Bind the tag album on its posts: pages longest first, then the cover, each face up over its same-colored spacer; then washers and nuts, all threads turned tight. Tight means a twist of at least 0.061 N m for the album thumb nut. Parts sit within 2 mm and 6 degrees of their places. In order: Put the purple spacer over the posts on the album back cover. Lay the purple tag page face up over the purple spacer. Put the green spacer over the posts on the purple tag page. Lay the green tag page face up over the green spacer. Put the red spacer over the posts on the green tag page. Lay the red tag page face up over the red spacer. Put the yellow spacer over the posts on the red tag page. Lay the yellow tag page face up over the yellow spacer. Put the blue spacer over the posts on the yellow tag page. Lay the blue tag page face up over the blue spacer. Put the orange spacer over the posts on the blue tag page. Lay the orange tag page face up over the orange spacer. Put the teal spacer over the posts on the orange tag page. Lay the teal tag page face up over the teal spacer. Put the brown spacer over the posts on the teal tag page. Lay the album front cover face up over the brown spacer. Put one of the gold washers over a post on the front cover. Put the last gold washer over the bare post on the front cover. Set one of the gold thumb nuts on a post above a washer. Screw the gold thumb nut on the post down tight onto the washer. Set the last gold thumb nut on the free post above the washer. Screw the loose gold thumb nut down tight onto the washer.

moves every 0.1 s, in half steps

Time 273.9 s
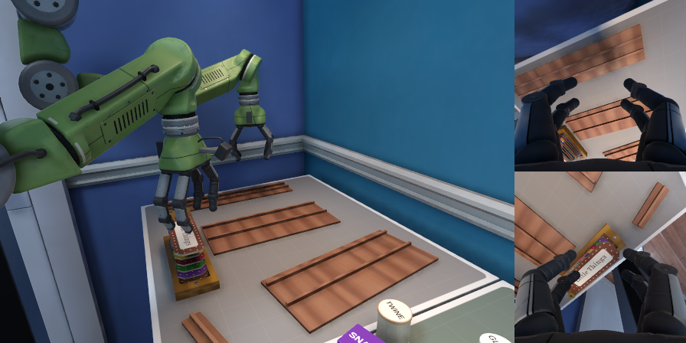C519 R469565378500600500463500407068t518458647i518541647m482542647r482459647e426522317 L494565477500600500600500499067t518542647i518458646m482458647r482542647e429516437

hold
hold
hold
hold
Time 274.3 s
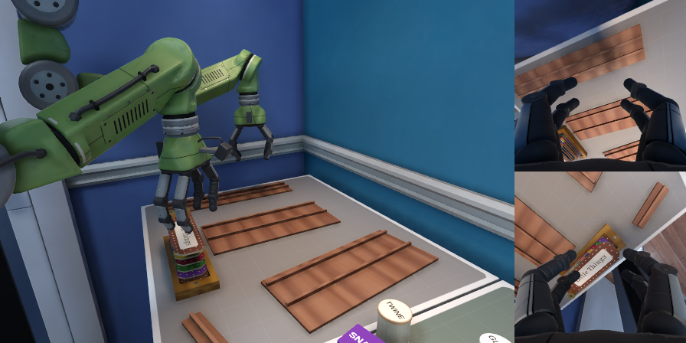C519 R469565378500600500463500407068t518458647i518541647m482542647r482459647e426522317 L494565477500600500600500499067t518542647i518458646m482458647r482542647e429516437

done
